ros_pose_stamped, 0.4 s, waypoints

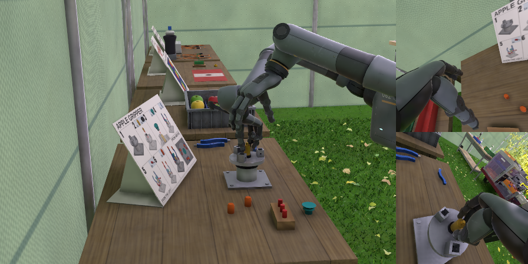R 473 -330 982, -2 -1 -100, -92 -39 2, 27, tips 17 25 124, 25 68 125, 6 69 125, -13 40 66. L 609 -53 1157, 0 0 -100, -100 0 0, 96, tips 17 13 122, 29 -106 123, 6 -107 125, -18 -107 121. Base. Camera 1219 1041 1510, -36 -88 -29, -92 39 -2
right_pose: {position: {x: 0.4730, y: -0.3305, z: 0.9816}, orientation: {x: 0.835, y: -0.550, z: -0.003, w: 0.010}}
right_gripper: {position: 0.0269}
right_thumb: {thumb_x: 0.0170, thumb_y: 0.0250, thumb_z: 0.1238}
right_index: {index_x: 0.0255, index_y: 0.0683, index_z: 0.1246}
right_middle: {middle_x: 0.0056, middle_y: 0.0686, middle_z: 0.1250}
right_ring: {ring_x: -0.0131, ring_y: 0.0405, ring_z: 0.0663}
left_pose: {position: {x: 0.6086, y: -0.0534, z: 1.1566}, orientation: {x: -0.707, y: 0.707, z: 0.000, w: 0.000}}
left_gripper: {position: 0.0960}
left_thumb: {thumb_x: 0.0168, thumb_y: 0.0126, thumb_z: 0.1220}
left_index: {index_x: 0.0291, index_y: -0.1060, index_z: 0.1235}
left_middle: {middle_x: 0.0056, middle_y: -0.1069, middle_z: 0.1246}
left_ring: {ring_x: -0.0180, ring_y: -0.1070, ring_z: 0.1210}
base: {forward: 0.0000, left: 0.0000, turn_left: 0.000}

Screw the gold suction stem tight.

right_pose: {position: {x: 0.4738, y: -0.3315, z: 0.9813}, orientation: {x: 0.845, y: -0.534, z: 0.000, w: 0.014}}
right_gripper: {position: 0.0158}
right_thumb: {thumb_x: 0.0168, thumb_y: 0.0275, thumb_z: 0.1239}
right_index: {index_x: 0.0252, index_y: 0.0643, index_z: 0.1247}
right_middle: {middle_x: 0.0056, middle_y: 0.0580, middle_z: 0.1250}
right_ring: {ring_x: -0.0133, ring_y: 0.0406, ring_z: 0.0660}
left_pose: {position: {x: 0.6087, y: -0.0538, z: 1.1566}, orientation: {x: -0.707, y: 0.707, z: 0.000, w: 0.001}}
